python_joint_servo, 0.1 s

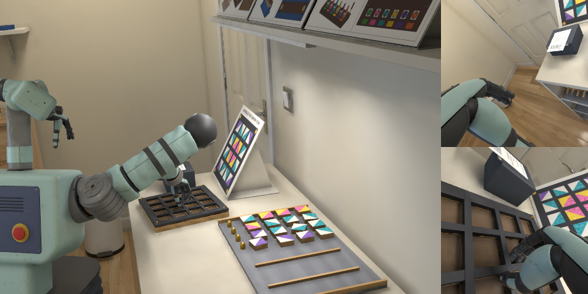R joints -41 131 42 127 71 -58 110, 486 -298 28, 2 0 -100, 98 -20 2, 18, tips 12 26 104, 16 53 105, 3 60 105. L joints 157 62 -94 123 133 -95 120, 401 54 275, 0 0 -100, -100 0 0, 81, tips 13 10 103, 18 -89 104, 3 -90 105. Torso joints 151. Base. Camera -1067 -868 717, 92 25 -29, 24 -97 -8
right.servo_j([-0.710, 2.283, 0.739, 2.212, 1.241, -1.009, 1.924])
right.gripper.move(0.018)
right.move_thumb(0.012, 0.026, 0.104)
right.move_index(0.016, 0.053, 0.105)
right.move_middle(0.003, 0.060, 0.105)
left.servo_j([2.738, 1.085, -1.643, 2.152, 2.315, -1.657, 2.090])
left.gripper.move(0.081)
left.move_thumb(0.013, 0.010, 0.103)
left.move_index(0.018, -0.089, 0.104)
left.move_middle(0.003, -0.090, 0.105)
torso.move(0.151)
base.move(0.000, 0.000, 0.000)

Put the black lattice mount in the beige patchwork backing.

right.servo_j([-0.711, 2.284, 0.739, 2.211, 1.242, -1.006, 1.922])
right.move_thumb(0.012, 0.025, 0.104)
right.move_index(0.016, 0.054, 0.105)
right.move_middle(0.003, 0.061, 0.105)
